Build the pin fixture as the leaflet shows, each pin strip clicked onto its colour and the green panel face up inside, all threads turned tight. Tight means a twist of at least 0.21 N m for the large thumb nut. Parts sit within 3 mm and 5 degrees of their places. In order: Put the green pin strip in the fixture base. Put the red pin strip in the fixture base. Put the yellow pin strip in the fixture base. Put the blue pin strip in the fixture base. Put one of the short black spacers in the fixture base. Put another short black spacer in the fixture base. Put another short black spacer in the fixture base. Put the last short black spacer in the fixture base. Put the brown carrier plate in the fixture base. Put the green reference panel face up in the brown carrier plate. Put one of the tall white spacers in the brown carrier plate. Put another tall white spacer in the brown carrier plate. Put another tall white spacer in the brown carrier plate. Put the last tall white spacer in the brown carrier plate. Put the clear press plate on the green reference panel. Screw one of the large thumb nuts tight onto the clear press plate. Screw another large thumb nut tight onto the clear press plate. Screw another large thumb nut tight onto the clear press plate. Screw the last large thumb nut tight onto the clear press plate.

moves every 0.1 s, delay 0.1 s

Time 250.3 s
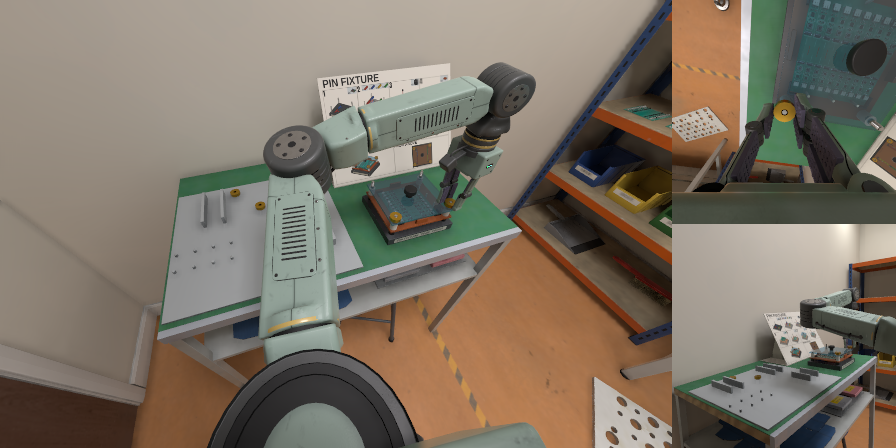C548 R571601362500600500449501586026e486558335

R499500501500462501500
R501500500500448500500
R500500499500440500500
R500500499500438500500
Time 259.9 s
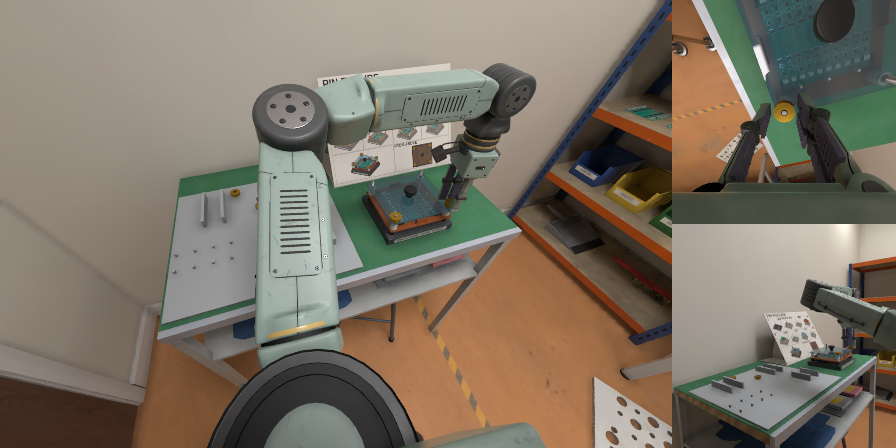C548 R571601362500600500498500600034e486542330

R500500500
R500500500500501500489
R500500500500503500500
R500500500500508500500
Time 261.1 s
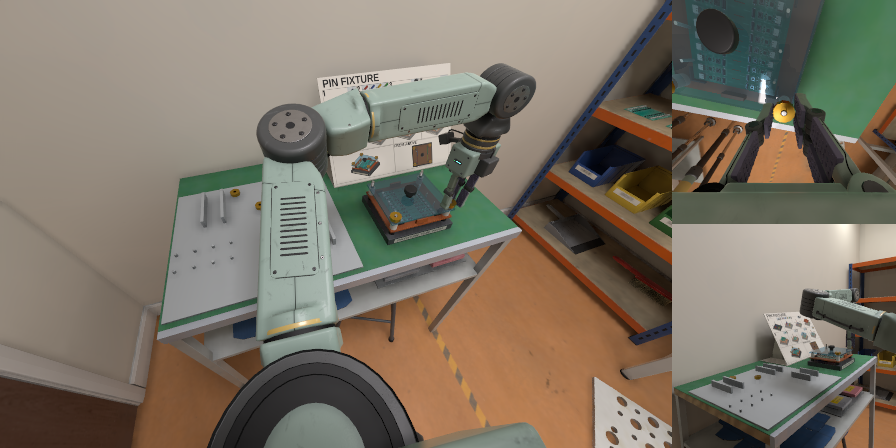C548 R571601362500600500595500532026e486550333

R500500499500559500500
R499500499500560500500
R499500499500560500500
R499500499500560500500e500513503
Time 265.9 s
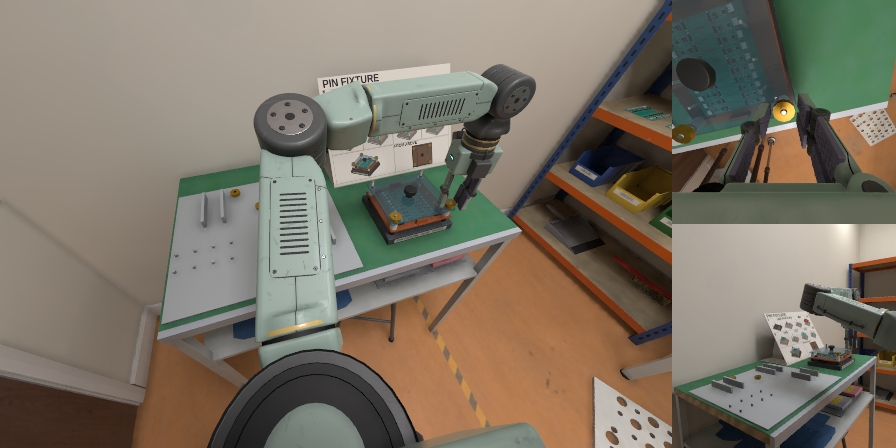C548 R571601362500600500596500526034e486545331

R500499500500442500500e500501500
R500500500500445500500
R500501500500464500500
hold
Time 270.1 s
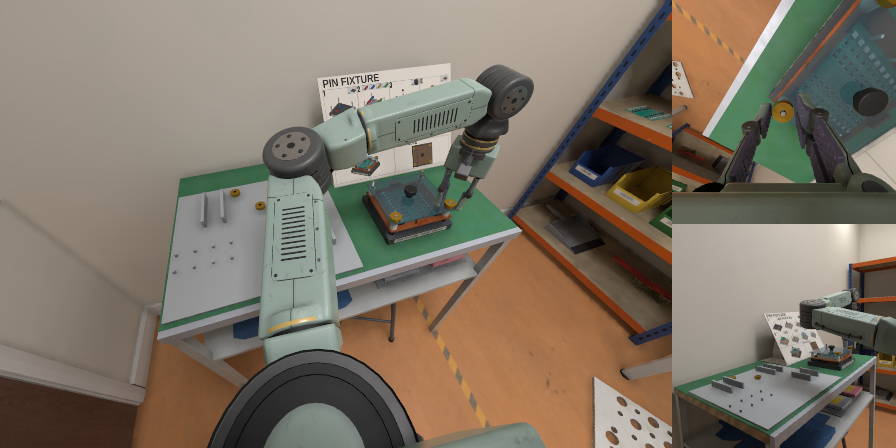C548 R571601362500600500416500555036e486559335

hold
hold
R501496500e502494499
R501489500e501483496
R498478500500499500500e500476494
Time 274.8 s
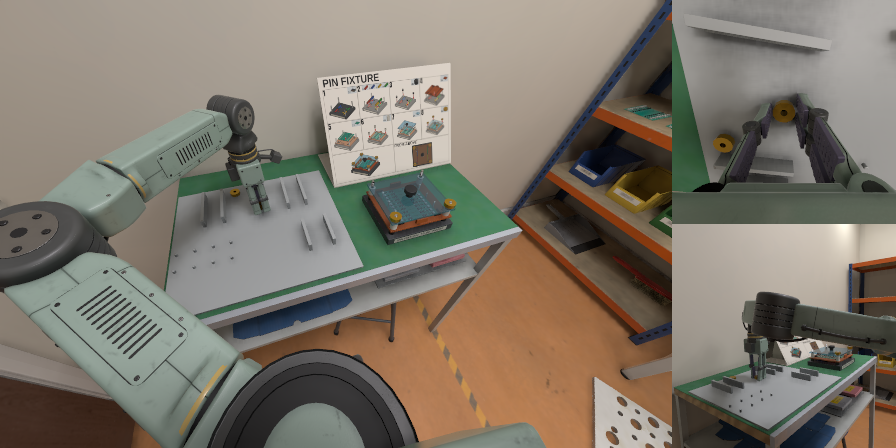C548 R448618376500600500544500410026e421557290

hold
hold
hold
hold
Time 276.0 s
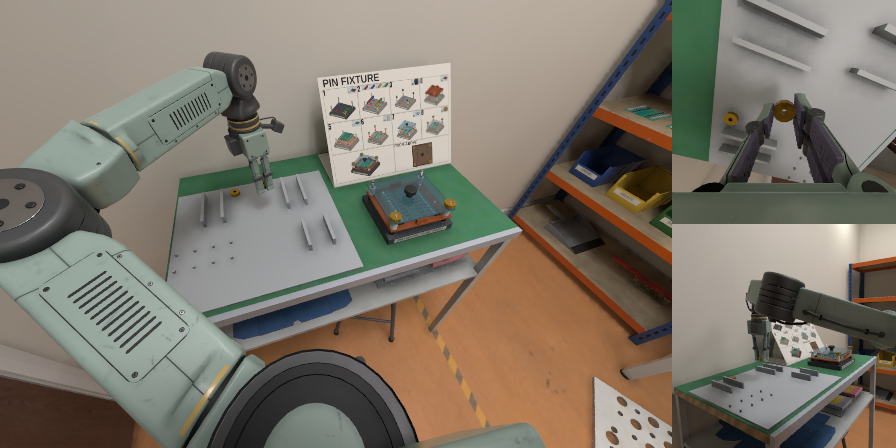C548 R456596377500600500570500429025e426544292

R545483503500452500500e516489516
R545494503500450500500e515494517
R547499503500448500500e514501519
R545500503500449499500e515499518
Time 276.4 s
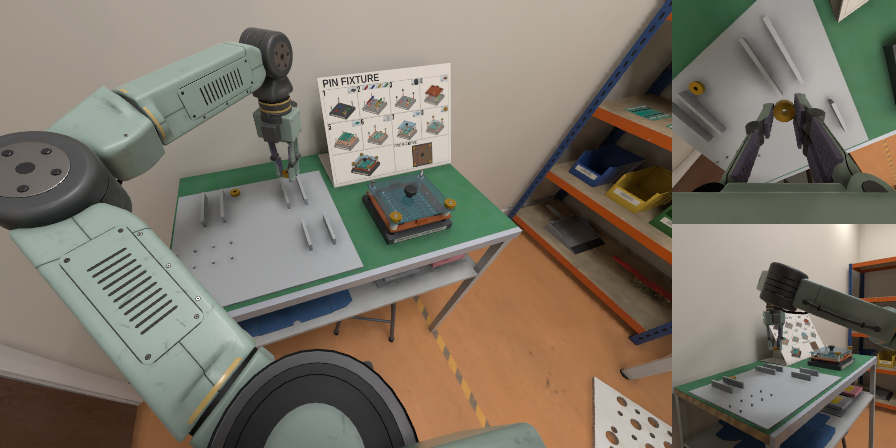C548 R475591378499600500600501491025e433541299

R546500503500449499500e517501520
R546500503500448500500e519499520
R547500503500448500500e519505522
R546500503500449500500e521503521
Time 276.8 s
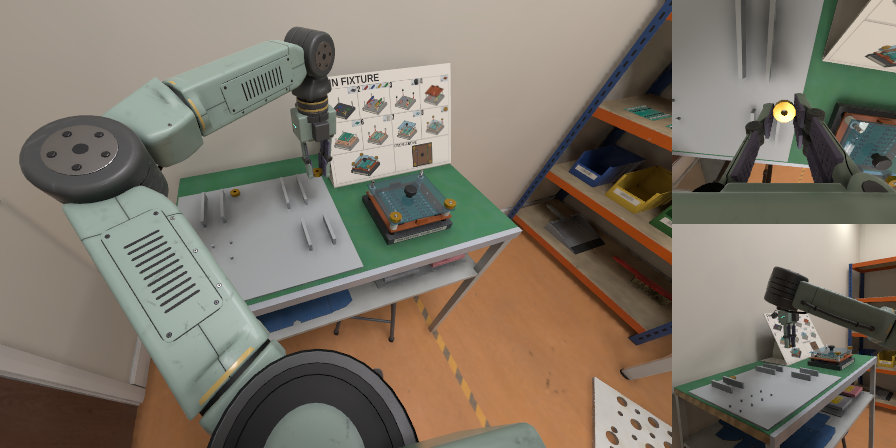C548 R494592379499600500580501559025e440541308

R545500503500449499500e524497519
R546500503500448499500e525500520
R545500503500450500500e526500519
R543501503500453500500e527496516
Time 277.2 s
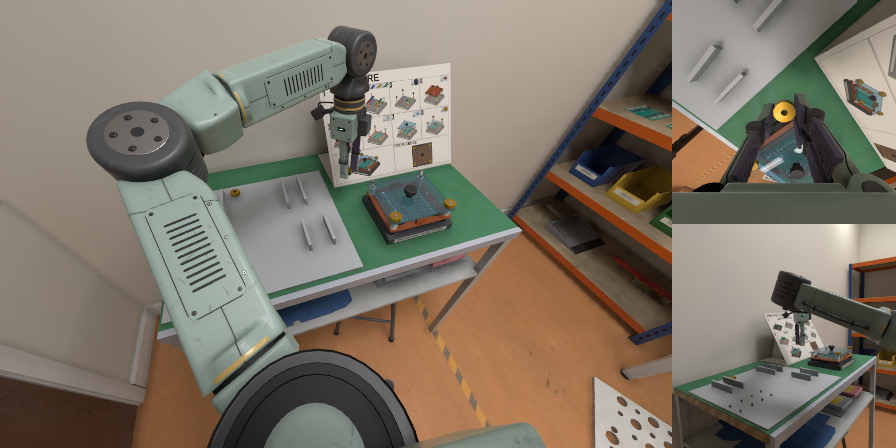C548 R513592381500600499522501597025e451541316

R537502502500459500500e525492512
R528506501501468500500
R518509501501479500500
R508509501500490499500
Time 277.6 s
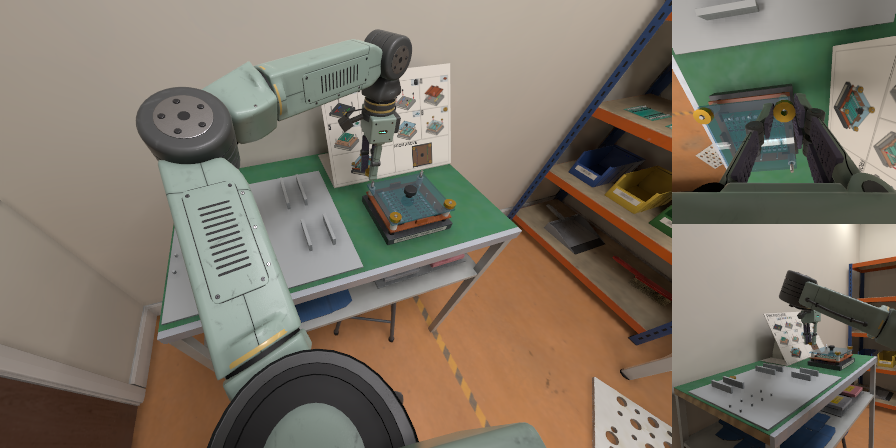C548 R525594381499600500476500597025e459539320

R503506500500496499500
hold
R500501500
hold
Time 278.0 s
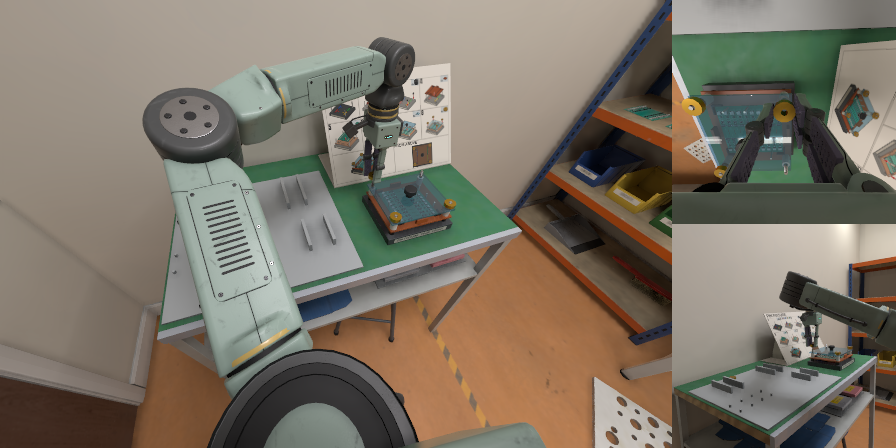C548 R526596382500600500472500596025e459540320

hold
R500501500
R500503500
R500505500
R500507500
R500511500
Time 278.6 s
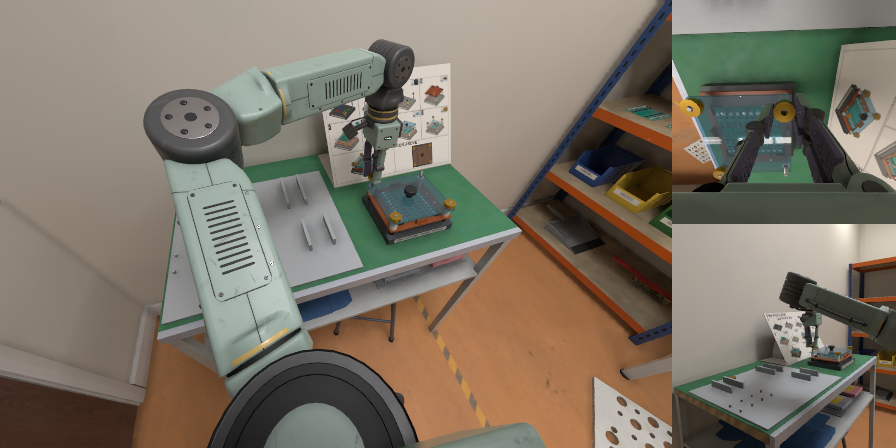C548 R526597382500600500472500596025e459541321

R500513499
R500509500
hold
hold
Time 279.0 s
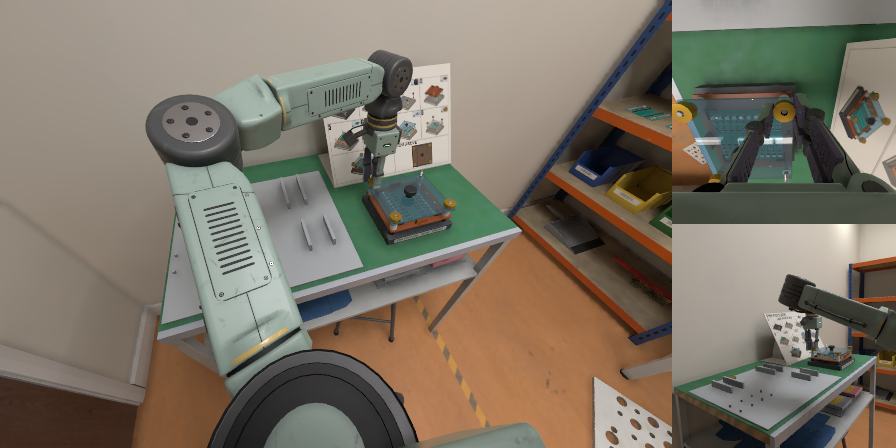C548 R526601382500600500472500596025e458542321

R499502500500514500500
R499502500500530501500
R499502500500545501500
R499502500500553500500
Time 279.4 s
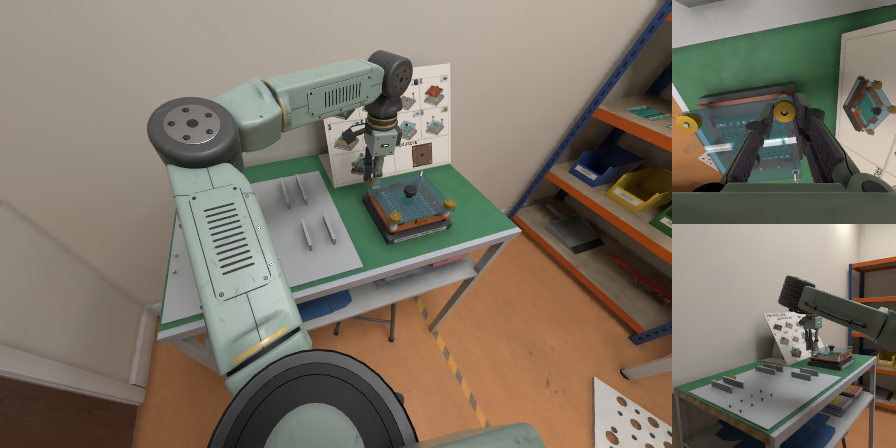C548 R526601381500600500499500600025e458544322

R499502500500558500500
R499502500500559500500
R499502500500560500500
R499502500500559500500
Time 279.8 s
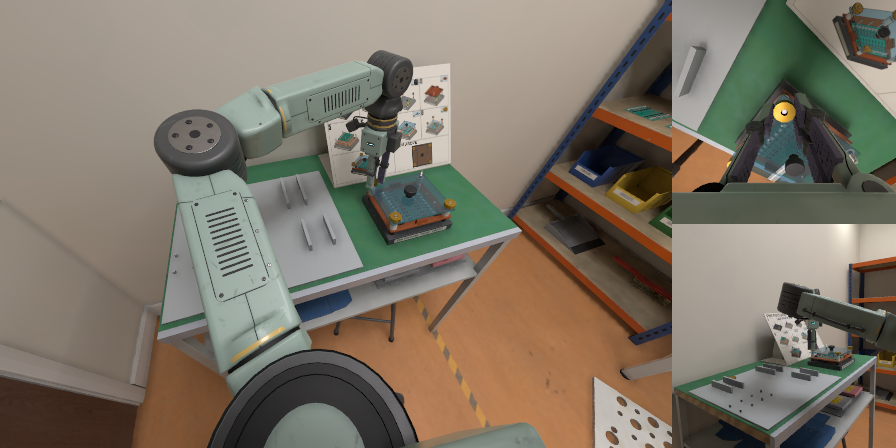C548 R526601381500600500572500570025e457548323

R499502500500560500500e498516504
R500502500500559500500
R500502500500559500500
R500502500500560500500
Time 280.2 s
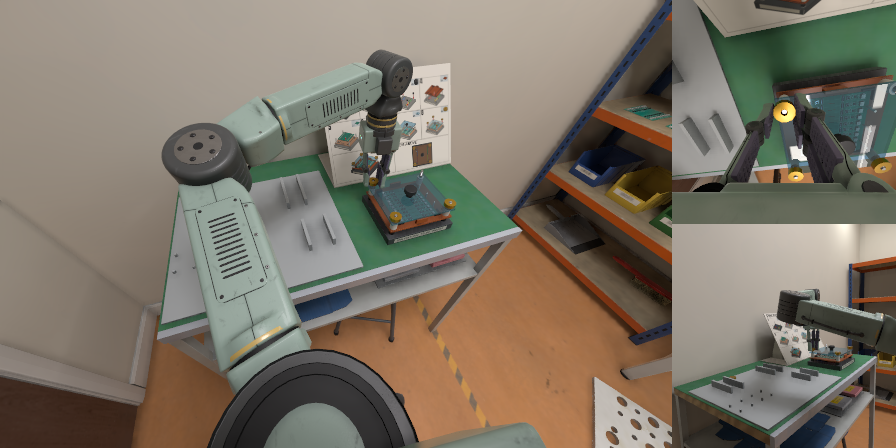C548 R526600381500600500600500494025e457553325

R500502500500560500500
R500502500500561500500
R500502500500560500500
R500502500500559500500
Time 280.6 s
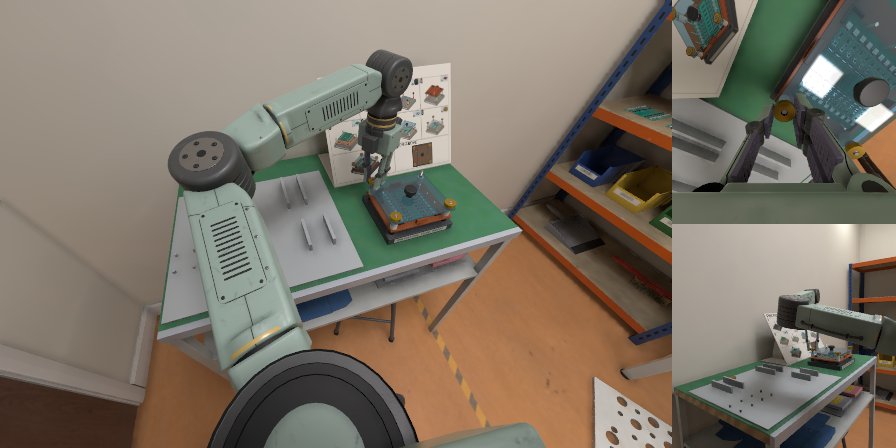C548 R526600382500600500562500422025e457557325

R500502500500560500500e500496499
R500502500500560500500
R500502500500560500500
R500502500500560500500
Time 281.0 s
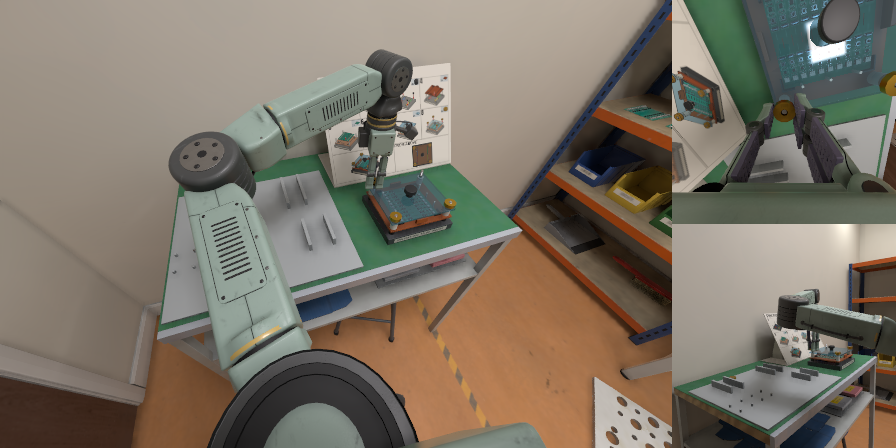C548 R526600382500600500485500401025e457556326

R500502499500560500500e500499500
R500502499500560500500e499494498
R500502499500559500500
R500502499500559500500
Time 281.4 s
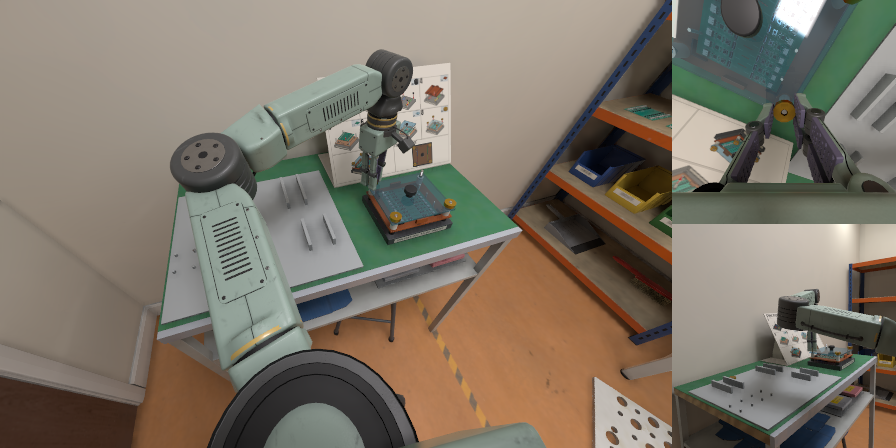C548 R526601382500600500416500446025e457556325

R500502499500559500500
R500502499500559500500
R499502499500560500500
R499502499500555500500
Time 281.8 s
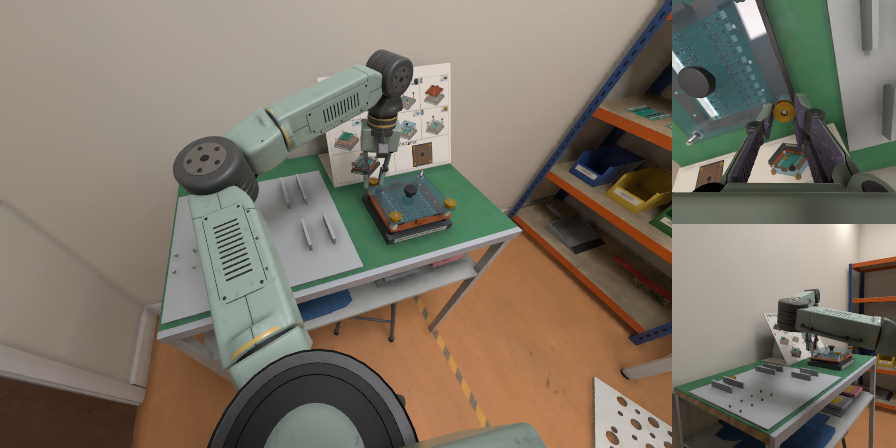C548 R526601382500600500403500525025e457559326

R499502499500536500500
hold
hold
hold
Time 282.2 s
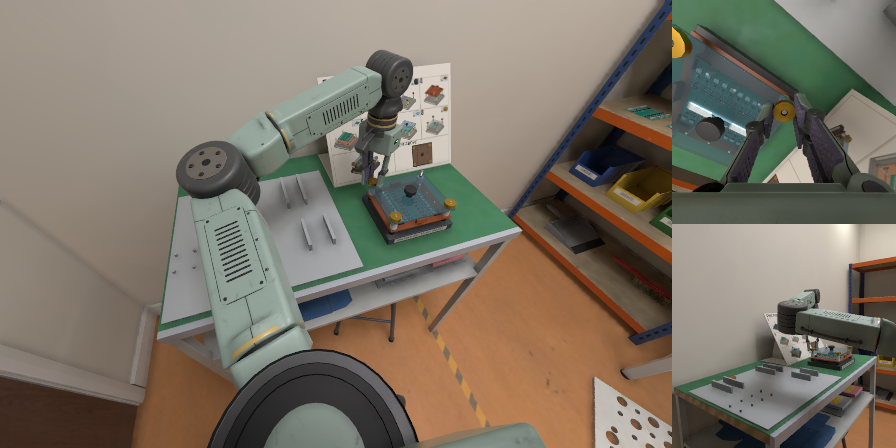C548 R526601382500600500422500562025e457560326

R499502500499492500510
R499502500499481500508
R499501500500463500500e498491497
R500499499500448500500e498479494
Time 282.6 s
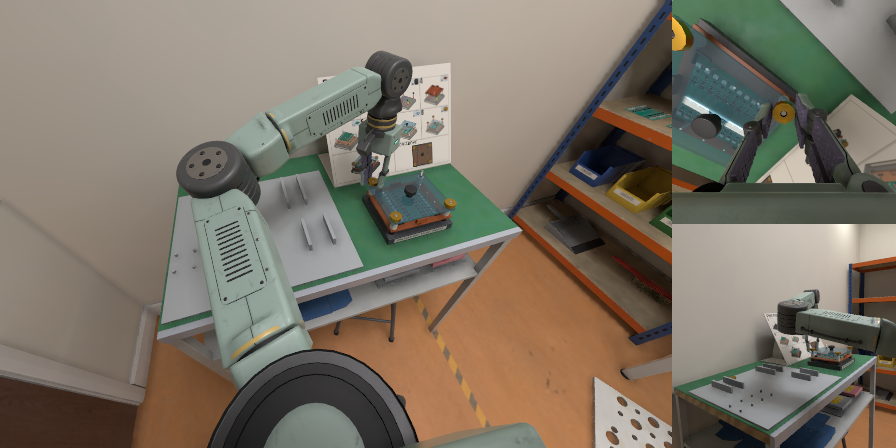C548 R526601382500600499412500548033e457559326

R500499500500440500500
R500499500500439500500
R500500500500439500500
R500499500500438500500
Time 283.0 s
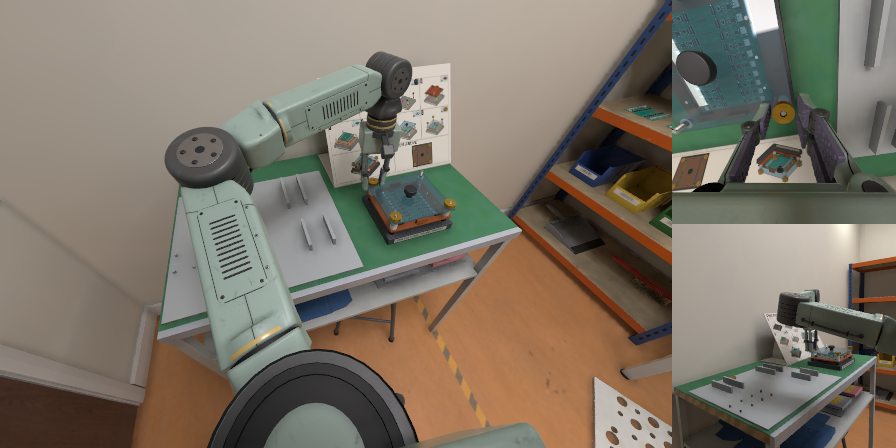C548 R526601381500600500406500467033e457552324

R500500500500439500500
R500499500500439500500e501495499
R500500500500438500500
R500499500500438500500
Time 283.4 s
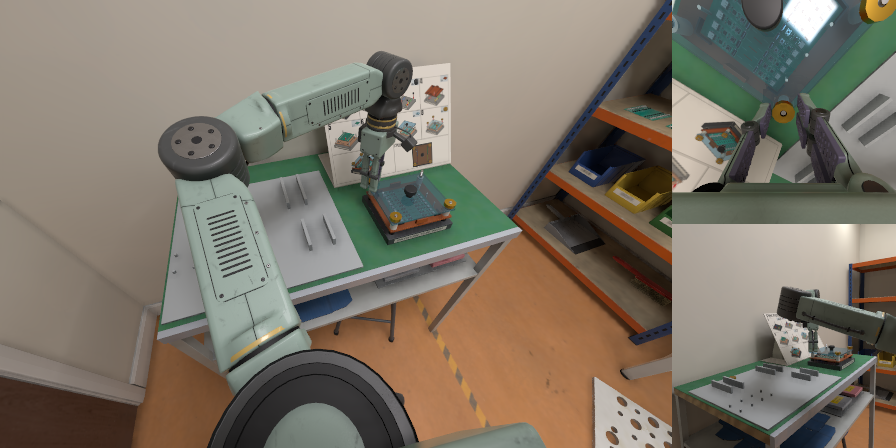C548 R526601381500600500464500407033e457549323

R500500500500438500500
R500500500500438500500
R500500500500438500500
R500499500500438500500e500495498
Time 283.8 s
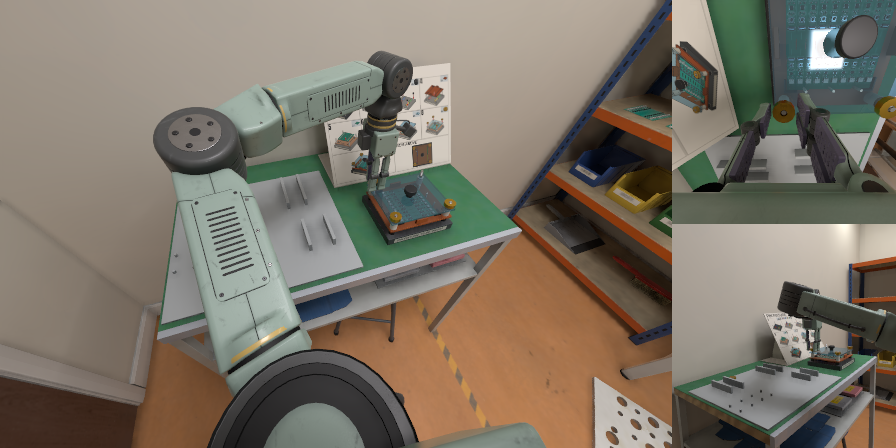C548 R526601381500600500548500412033e458544322

R500499500500439500500e499504501
R500500500500438500500
R500500500500439500500e499504501
R500499500500440500500e499503501
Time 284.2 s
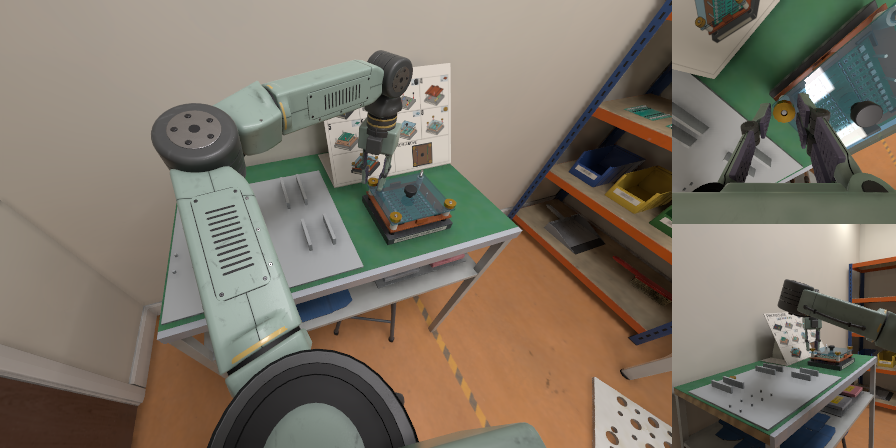C548 R526601381500600500598500481033e458544322

R500500500500440500500
R499500500500438500500e500500500
R500499500500438500500
R500500500500438500500e500498499
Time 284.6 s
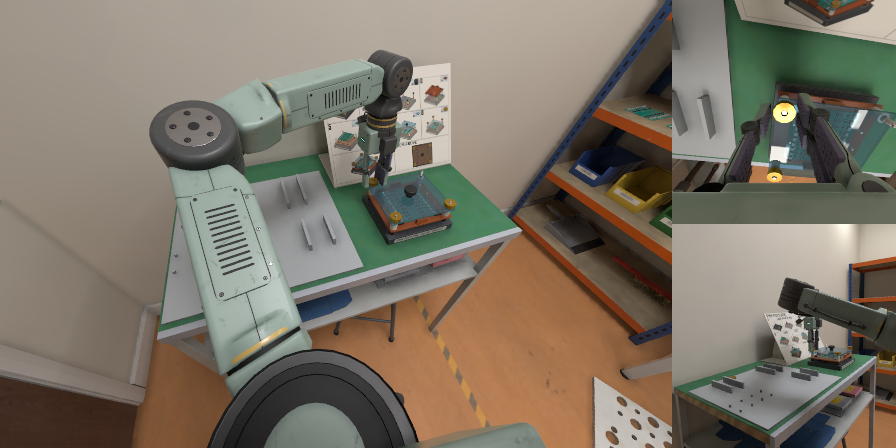C548 R526600381500600500578500562033e458544322

R500499500500439500500e500502501
R500500500500438500500
R500500500500440500500
R500499500500444500500e503489497
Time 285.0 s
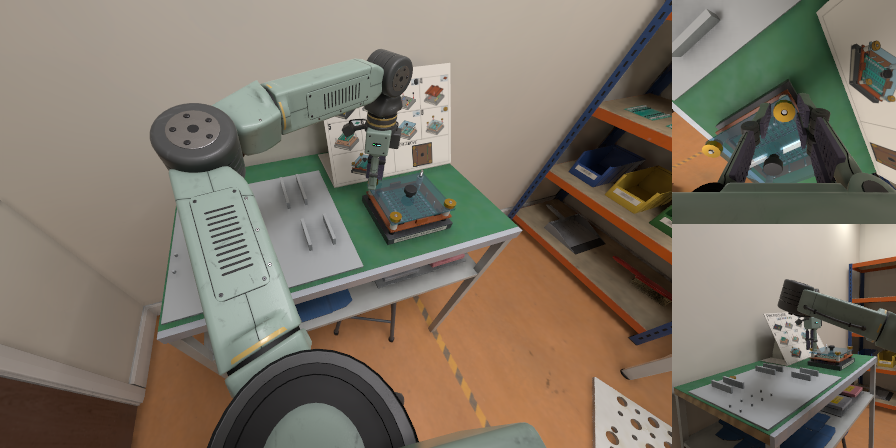C548 R526600381500600500503500600033e458542321

R500499500500463500500
R500500500500485500500
hold
hold
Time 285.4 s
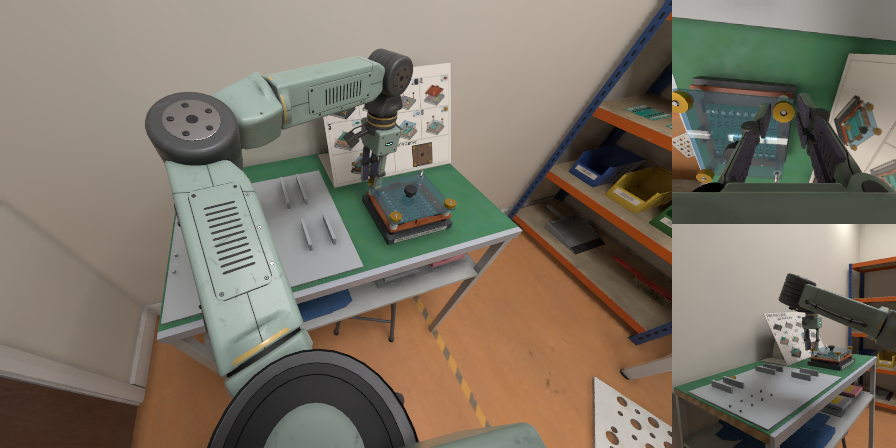C548 R526600381500600500461500592033e459541321

R500500500500503500489
R500501500500508500500
R500501500500519500500
R500500500499531500500
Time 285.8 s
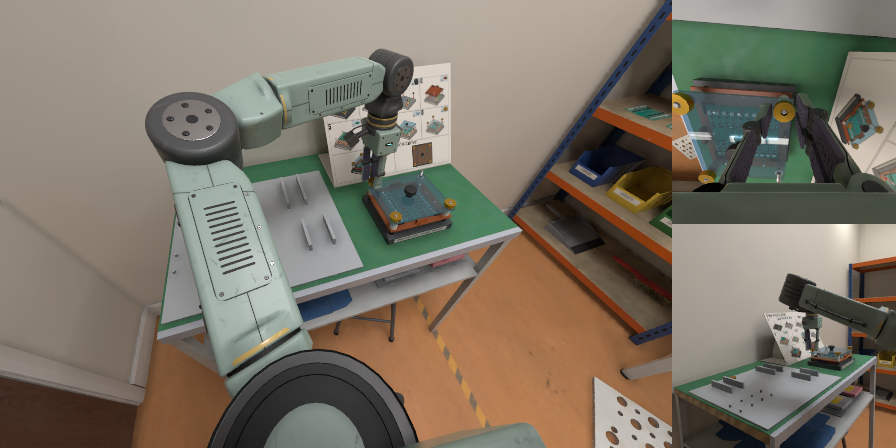C548 R526600381500600500468500595026e458542321

R500500500499544500500
R500500500500554500500
R500500500500558499496
R500500500500560500500
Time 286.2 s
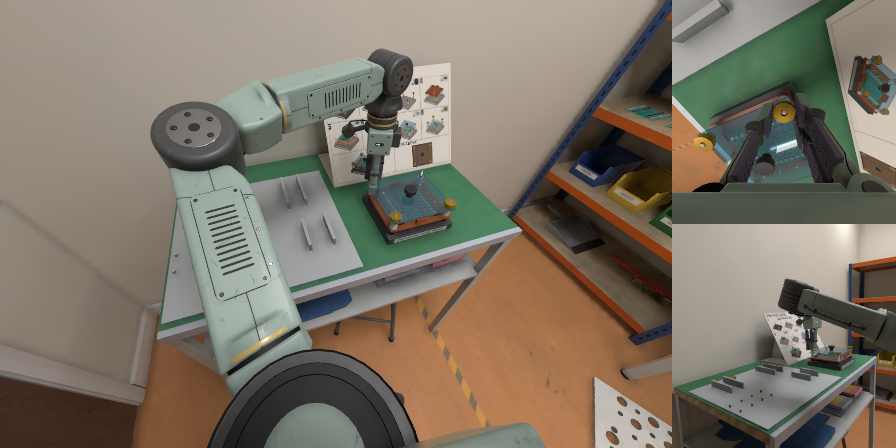C548 R526600382500600500532500595026e458546322

R500500500500559500500
R500500499500560500500
R500500499500560500500
R500500499500560500500
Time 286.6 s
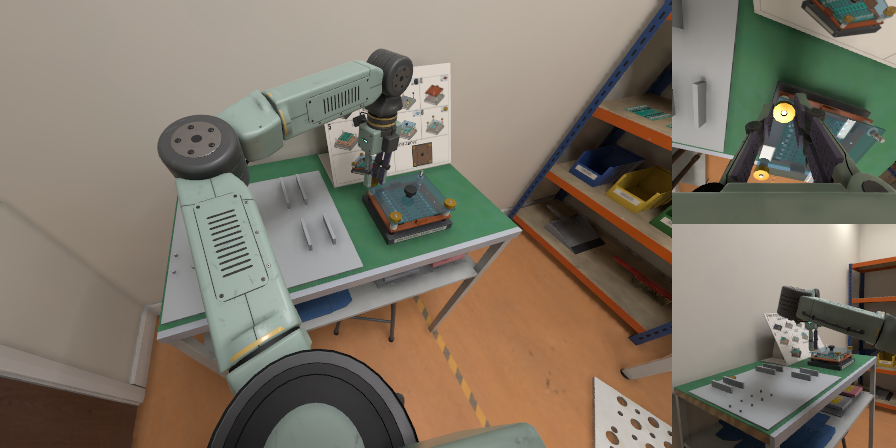C548 R526600382500600500592500539025e457550324

R500500499499559500500e499515504
R500500499499560500500
R500500499499560500500
R499500499500560500500
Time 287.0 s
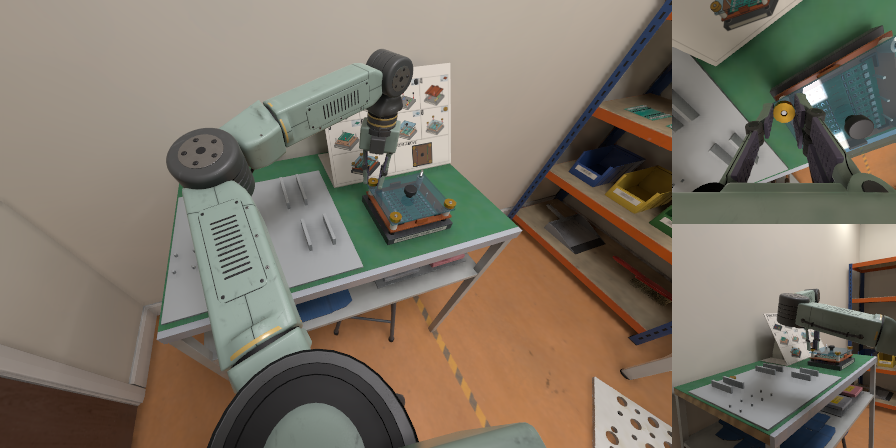C548 R526600382500600500591500458025e457555325

R499500499500560500500
R499500499500560500500e499498499
R499500499499560500500e501494499
R499500499500560501500
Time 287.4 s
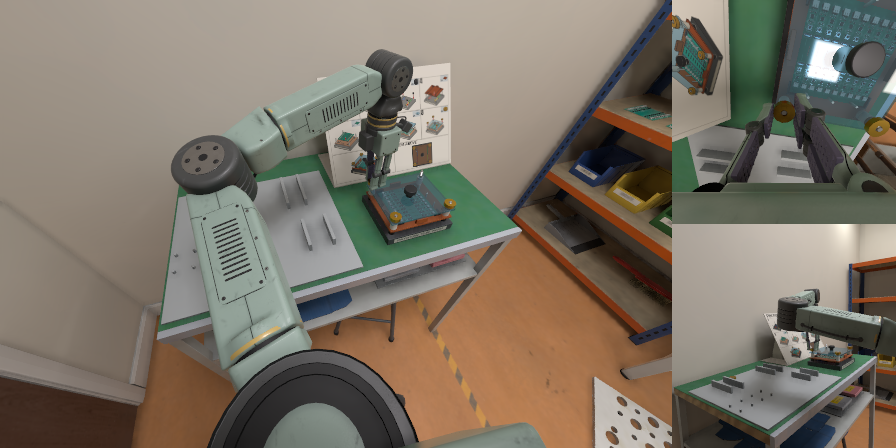C548 R526600382500600500529500404025e457556325

R499500500500560501500
R499500500500559500500
R499500500500559500500e500495499
R498500500500560500500
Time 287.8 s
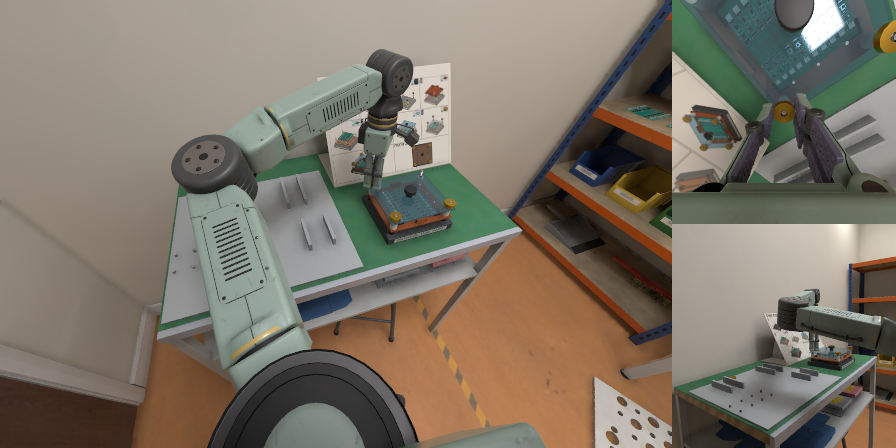C548 R526600381500600500447500416025e457557325

R499500500500558501500
R499501501500560501500
R499500501500561500500e500496499
R499500501500560500500e499492497
